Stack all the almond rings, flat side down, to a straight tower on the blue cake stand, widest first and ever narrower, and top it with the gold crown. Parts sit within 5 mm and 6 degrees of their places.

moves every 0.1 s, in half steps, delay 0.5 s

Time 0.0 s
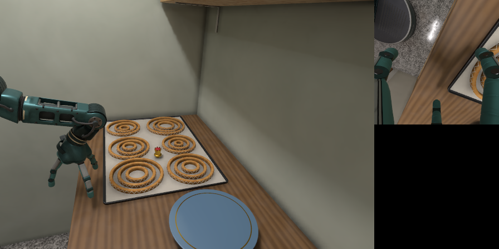C526 R418631401500600500597500524148t500416653i573542653m427542653e379549380

hold
R509498501505494496500t500506500i495497500m505497500
R524496503514486492500t500512500i490494500m510494500
R538494499522476487500t500511500i490494500m510494500
R546488497526466483500t500509500i491495500m509495500
R548482493528458480500t500506500i491495500m509495500
R551472488530452476500t500505500i491495500m509495500
R547466479528444472500t500505500i491495500m509495500
R541460471524438470500t500507500i491495500m509495500
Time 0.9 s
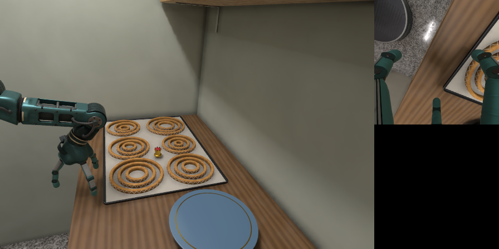C526 R421630401503600506595495530134t500425653i565538653m435538653e378550379

R529454459518432469500t500508500i491495500m509495500
R520450447514428469500t500508500i490494500m510494500
R506450434505426468500t500508500i490494500m510494500
R496448421498426468500t500508500i490494500m510494500
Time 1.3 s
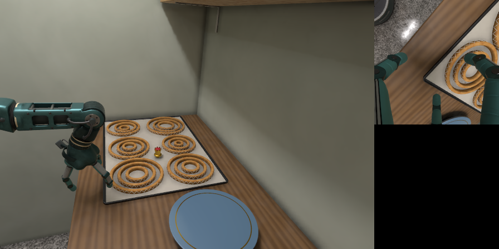C526 R433625399513594532575469558110t500434653i553531653m447531653e376556371

R481450410488426472500t500508500i490494500m510494500
R470452401480428474500t500508500i489494500m511494500
R461454396474432478500t500511500i489494500m511494500
R455456392469438482500t500512500i489493500m511493500
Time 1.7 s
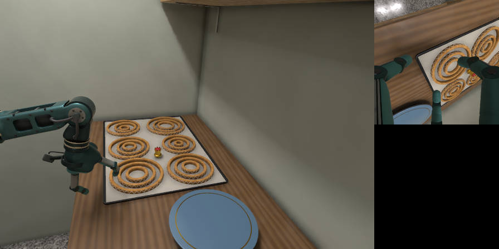C526 R437615389513587549530450581086t500443653i542524653m458524653e371563363

R452458393466444487500t500513500i495497500m505497500
R449460393461450491500t500513499i494497499m506497499
R450462401462456494500t500513499
R451466411464462498500t500505498i491495497m509495497
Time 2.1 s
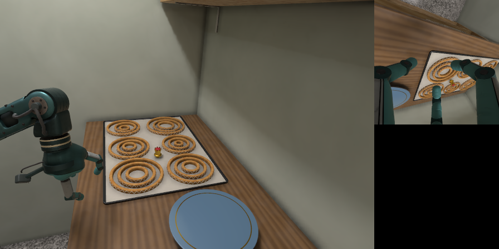C526 R432605369506590542477460589060t500454653i530517653m470517653e363570355

R456470425468470500500t500513495i479488490m521488490
R462474438474478501500t500503501i500500501m500500501
R475482460483488502500t500509497i492495496m508495496
R489492484493494500500t500497503i511506505m489506505
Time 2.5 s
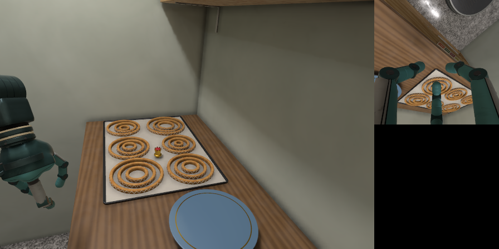C526 R421596346502598519443485581038t500471652i523513652m477513652e356575351

R499498497497498501500
hold
hold
R499500502t500499500 B500500504
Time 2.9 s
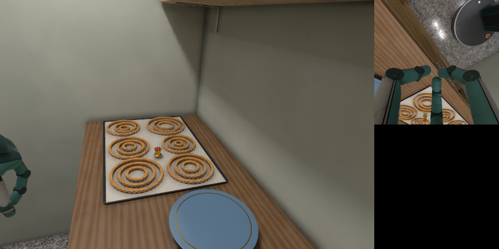C526 R413591332500600501431499572018t500479651i513508650m487508650e352577349

B500500514
B501500528
B501500543
B501500556
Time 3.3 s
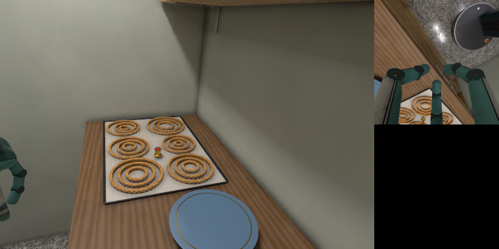C526 R413591332500600500430500571031t500476653i520512652m480512652e352577349

R501502506 B501500565
B502500572
R499500502 B502500576
B501500579
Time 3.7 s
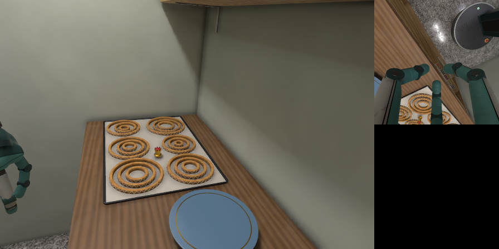C526 R414590340500600500425500566031t500476652i521512652m479512652e352577353

B501500577
B501500573
B502500566
B501500557
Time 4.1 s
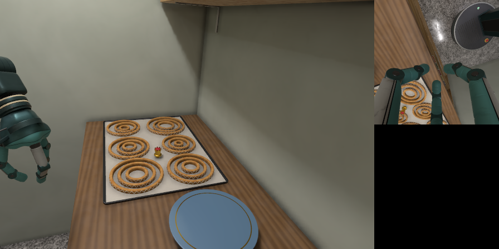C526 R413591365500600500413500550032t500476652i521512652m479512652e350577364

B501500545
B501500532
R501500497 B501500518
R501500497 B503500505
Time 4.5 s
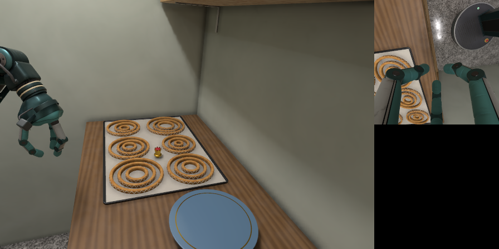C526 R408591387500600500406500533032t500476652i521512652m479512652e347577373

R503500496 B511500499
B524500497
B537500497
B548500497
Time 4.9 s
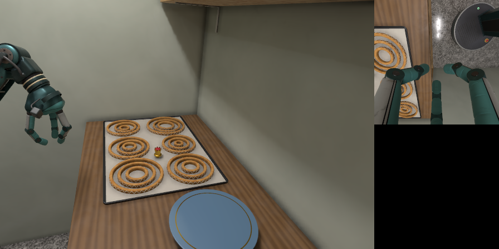C526 R403591401500600500402500521032t500476652i521512652m479512652e343577380

B556500497
B562500497
B566500497
B567500497
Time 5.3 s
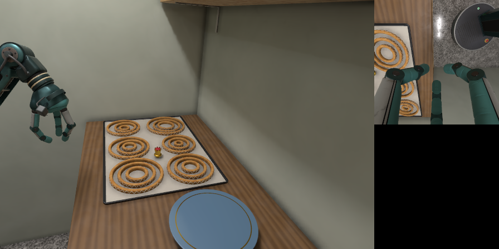C526 R408590406501600501402500521032t500476652i521512652m479512652e349577387

B565500497
B561500497
B555500497
B545500497
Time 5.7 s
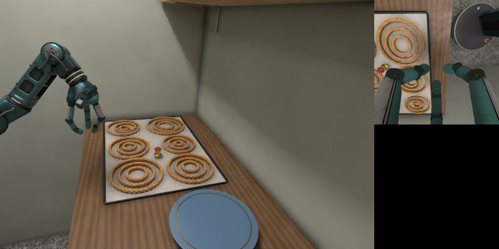C526 R427591424500600500402500522032t500476652i521512652m479512652e366577405

B534500498
B522500498
B509500499
hold
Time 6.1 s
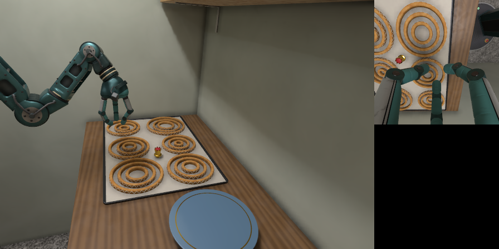C526 R443591441500600500403500522032t500476652i521512652m479512652e380577419

hold
R496498497
hold
hold
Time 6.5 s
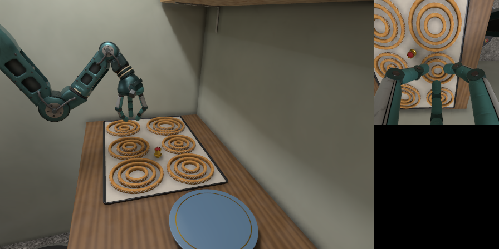C526 R453591449500600500403500523032t500476652i521512652m479512652e391577430

hold
hold
hold
E498500
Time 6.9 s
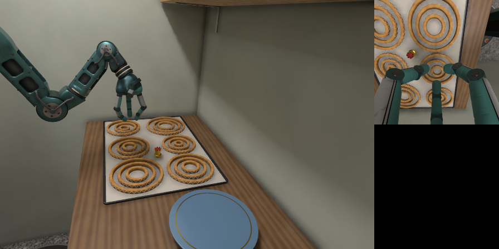C526 R451591448500600500403500523032t500476652i521512652m479512652e391577430

E482499
E453496
E418493
E391491
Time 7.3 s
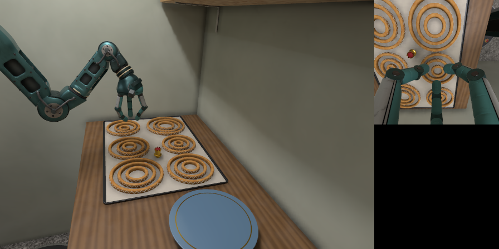C526 R452591449500600500403500523032t500476652i521512652m479512652e391577430

E379490
E388491
E414493
hold
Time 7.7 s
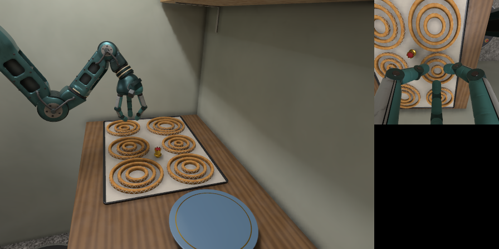C526 R452591449500600500403500523032t500476652i521512652m479512652e391577430

hold
hold
hold
hold
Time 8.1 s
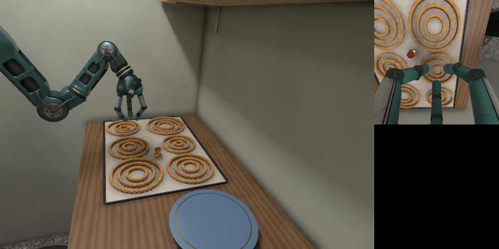C526 R452591449500600500403500523032t500476652i521512652m479512652e391577430

hold
hold
R501506518500494500500
R502512536500488500500
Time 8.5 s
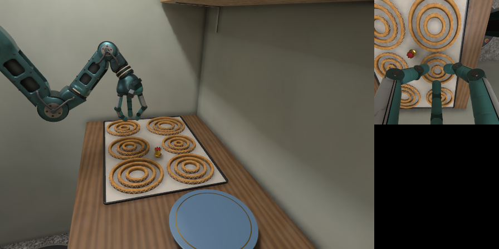C526 R452591449500600500403500523032t500476652i521512652m479512652e391577430

R504518558500482500500
R505522571500476500500
R507526587500470500500
R508530596500468500500
R507532603500468500500
R507532603503466499500
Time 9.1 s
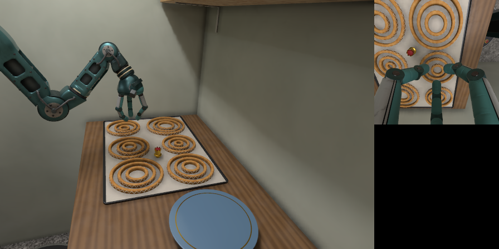C526 R452592452500600500402500519032t500476652i521512652m479512652e391577431

R509532603503466499500
R509532603503466499500
R509532603501466498500
R507532603503466499500
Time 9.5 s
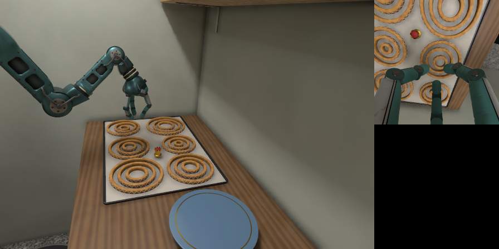C526 R453598472499600499400499497032t500476652i521512652m479512652e391574439

R509532599503466499500
R508530594503468499500
R509526584501472498500
R508520568501478498500
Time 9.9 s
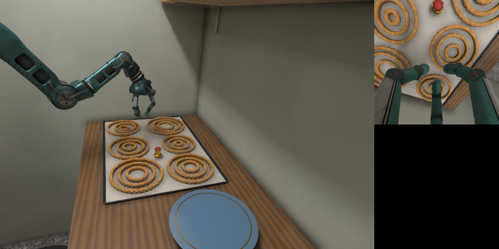C526 R455604490500600499403499476032t500476652i521512652m479512652e393571445

R505514550502484501500
R503510534502488501500
R501506518
hold
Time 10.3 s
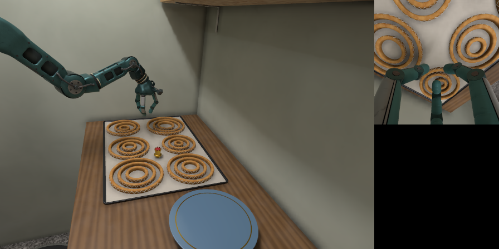C526 R456611511500600500412499453032t500476652i521512652m479512652e397563455

hold
hold
hold
R500508500e498510499
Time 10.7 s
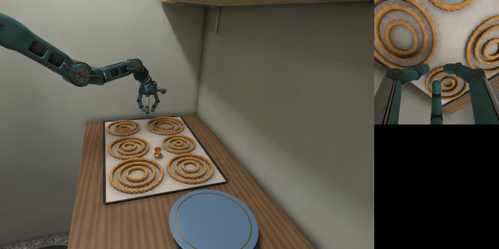C526 R457615523499600499419499442032t500476652i521512652m479512652e401554463

R500524500e500526500
R500542500e500540500
R502552501e500546500
R502558501e500548500
R500554500e500548500
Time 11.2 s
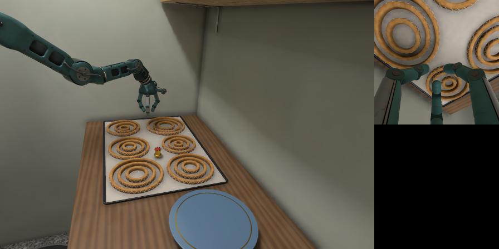C526 R457615523500600500419500442032t500476652i521512652m479512652e400554463

R500548500e498548499
R500540500e498548499
R500530500e499546497
R500514500
